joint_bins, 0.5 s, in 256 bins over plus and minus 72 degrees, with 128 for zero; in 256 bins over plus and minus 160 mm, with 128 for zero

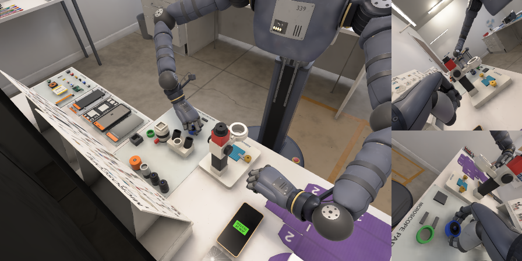R joints 47 59 -74 103 91 -44 -48, 449 -198 23, 1 1 -100, 21 98 1, 35, tips 15 22 124, 24 72 125, 6 72 125, -10 40 64, -21 39 58. L joints 64 29 -62 43 131 -90 -98, 595 152 148, -12 -49 -87, 21 84 -50, 0, tips 21 -44 80, 17 -48 124, 6 -44 74, -10 -40 66, -22 -39 60. Torso joints 741. Base. Camera 942 232 754, -50 -42 -75, -59 80 -5

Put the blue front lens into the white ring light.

131 131 129 134 125 126 137 54 128 129 128 128 127 128 128 127 128 128 128 124 128 129 125 128 128 128 129 128 128 128 0 128 128 128 128 128 128 128 128 128 128 128 128 128 128 128 128 128 128 128
